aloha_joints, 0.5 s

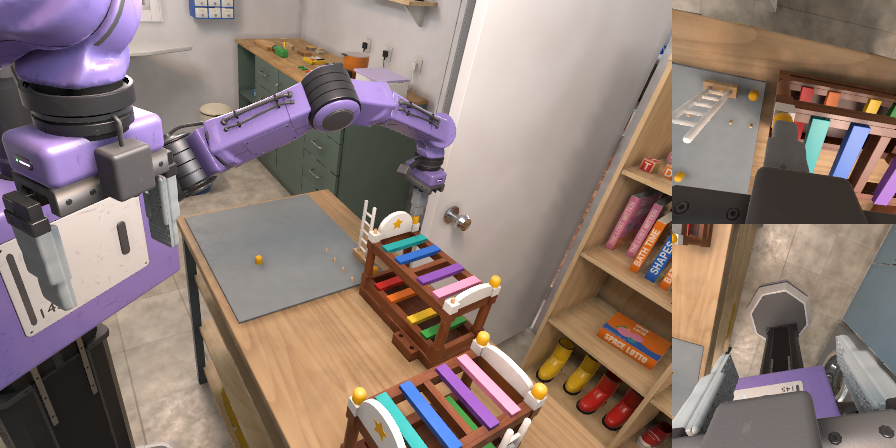R joints 153 31 75 97 97 130 -162, 348 -90 544, 0 0 -100, 0 -100 0, 94. L joints 127 26 -58 68 58 -78 12, 397 689 240, 0 0 -100, 87 -48 0, 0. Torso joints 806. Base. Camera 644 -273 793, -37 76 -54, 87 49 10
[2.222, 0.451, -1.005, 1.191, 1.007, -1.370, 0.209, 0.00, 2.663, 0.548, 1.310, 1.692, 1.700, 2.273, -2.827, 1.00, 0.806, 0.000, 0.000, 0.000]

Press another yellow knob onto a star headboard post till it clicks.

[2.167, 0.473, -0.995, 1.160, 1.041, -1.363, 0.195, 0.00, 2.659, 0.527, 1.309, 1.673, 1.699, 2.274, -2.830, 1.00, 0.805, 0.000, 0.000, 0.000]
